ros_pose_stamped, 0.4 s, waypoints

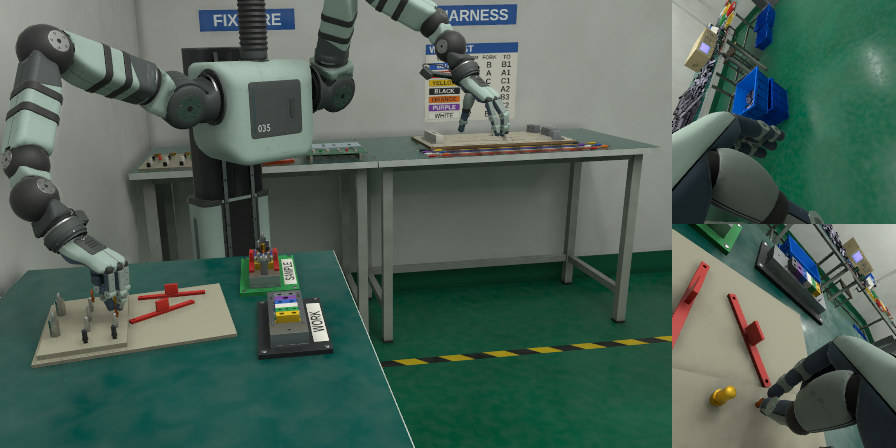R 383 -514 36, 7 4 -100, 85 52 8, 0, tips 12 33 104, 14 46 105, 6 37 57, -8 34 51. L 481 289 236, 0 0 -100, -100 0 0, 81, tips 13 10 103, 18 -89 104, 3 -89 105, -11 -90 102. Base. Camera 1299 -836 416, -73 63 -27, 66 75 -3
right_pose: {position: {x: 0.3828, y: -0.5144, z: 0.0361}, orientation: {x: 0.489, y: 0.871, z: 0.034, w: 0.018}}
right_gripper: {position: 0.0000}
right_thumb: {thumb_x: 0.0124, thumb_y: 0.0334, thumb_z: 0.1041}
right_index: {index_x: 0.0136, index_y: 0.0462, index_z: 0.1048}
right_middle: {middle_x: 0.0055, middle_y: 0.0370, middle_z: 0.0570}
right_ring: {ring_x: -0.0084, ring_y: 0.0343, ring_z: 0.0508}
left_pose: {position: {x: 0.4813, y: 0.2888, z: 0.2356}, orientation: {x: 0.707, y: -0.707, z: -0.001, w: 0.000}}
left_gripper: {position: 0.0806}
left_thumb: {thumb_x: 0.0126, thumb_y: 0.0103, thumb_z: 0.1033}
left_index: {index_x: 0.0177, index_y: -0.0890, index_z: 0.1043}
left_middle: {middle_x: 0.0034, middle_y: -0.0895, middle_z: 0.1053}
left_ring: {ring_x: -0.0105, ring_y: -0.0901, ring_z: 0.1021}
base: {forward: 0.0000, left: 0.0000, turn_left: 0.000}

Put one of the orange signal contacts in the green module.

right_pose: {position: {x: 0.3822, y: -0.5142, z: 0.0379}, orientation: {x: 0.489, y: 0.871, z: 0.034, w: 0.018}}
right_gripper: {position: 0.0004}
right_thumb: {thumb_x: 0.0127, thumb_y: 0.0371, thumb_z: 0.1030}
right_index: {index_x: 0.0145, index_y: 0.0431, index_z: 0.1039}
right_middle: {middle_x: 0.0055, middle_y: 0.0370, middle_z: 0.0573}
right_ring: {ring_x: -0.0083, ring_y: 0.0348, ring_z: 0.0501}
left_pose: {position: {x: 0.4811, y: 0.2886, z: 0.2357}, orientation: {x: 0.707, y: -0.707, z: 0.000, w: 0.000}}
base: {forward: 0.0001, left: -0.0002, turn_left: 0.000}
